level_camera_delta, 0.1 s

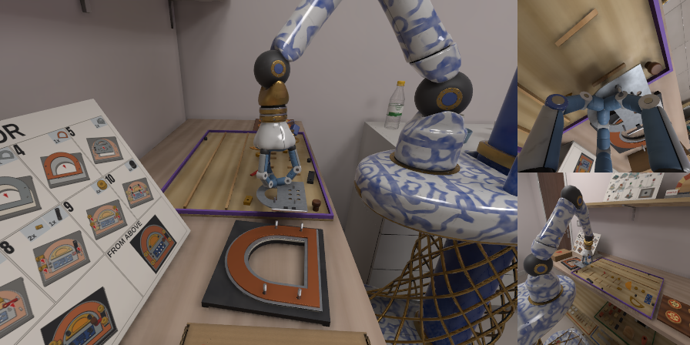R 42 291 551, 6 99 -13, 39 -14 -91, 0, tips 0 -7 132, 6 3 131, -7 3 132. Base. Camera 348, 0 42 91, 100 -1 0

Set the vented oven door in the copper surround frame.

R493499437499503500501t500511491i485492487m517491484 B500500500
